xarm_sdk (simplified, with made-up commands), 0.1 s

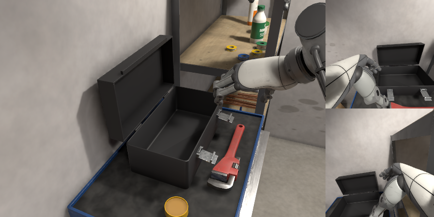R 546 -195 1423, 33 66 -68, 94 -31 15, 104, tips 9 -10 133, 25 112 135, 7 113 135, -11 113 131. L 529 230 1306, 23 -46 -86, -95 -31 -9, 81, tips 11 -3 134, 25 -100 136, 6 -101 135, -11 -102 131. Camera 457 781 1624, 38 -74 -55, -90 -42 -5
right.set_servo_cartesian([545.8, -194.5, 1423.1, 167.5, -45.9, 80.7])
right.set_gripper_position(850)
right.move_thumb(8.8, -9.9, 133.1)
right.move_index(24.9, 112.2, 134.9)
right.move_middle(6.5, 112.7, 135.4)
right.move_ring(-11.4, 113.1, 131.4)
left.set_servo_cartesian([528.6, 229.8, 1306.2, -173.7, -30.3, -75.3])
left.set_gripper_position(661)
left.move_thumb(10.8, -3.4, 134.2)
left.move_index(24.8, -99.9, 136.1)
left.move_middle(6.3, -100.6, 135.3)
left.move_ring(-11.3, -102.4, 131.2)

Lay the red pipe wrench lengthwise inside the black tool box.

right.set_servo_cartesian([545.8, -194.6, 1423.3, 167.4, -45.9, 80.8])
left.set_servo_cartesian([534.9, 201.0, 1264.5, -174.9, -25.0, -78.7])
left.set_gripper_position(693)
left.move_thumb(10.1, -0.5, 133.7)
left.move_index(24.7, -101.1, 135.4)
left.move_middle(6.3, -101.6, 135.3)
left.move_ring(-11.3, -102.3, 131.3)
